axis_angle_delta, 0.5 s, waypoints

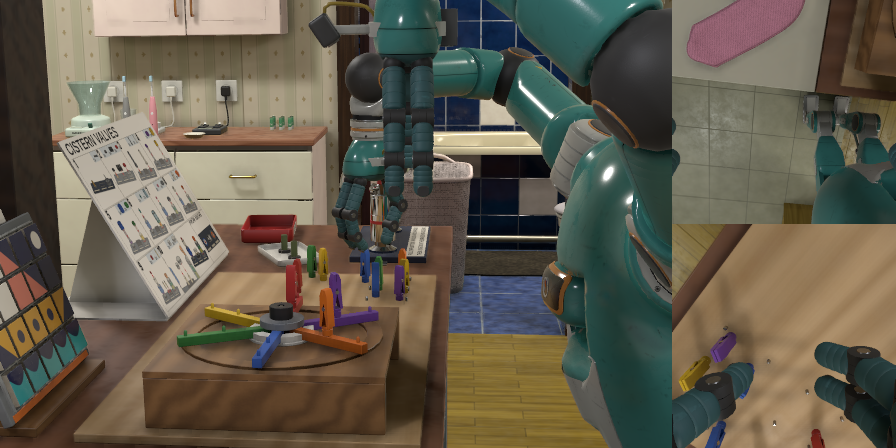R 392 -330 120, 0 2 -100, 76 65 1, 38, tips 0 -28 146, 12 27 147, -12 27 147. L 344 296 324, 0 0 -100, 0 -100 0, 126, tips 0 75 145, 12 -74 147, -12 -74 147. Base. Camera 353 1223 466, 6 -98 -20, -100 -6 -2

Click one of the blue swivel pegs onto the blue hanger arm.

right position: -0.7 -6.2 -2.7; rotation: -0.09 0.03 1.00 9.9; gripper: 3.8; thumb: 0.0 0.0 0.0; index: 0.0 0.1 0.0; middle: 0.0 0.1 0.0
left position: 0.0 0.0 0.0
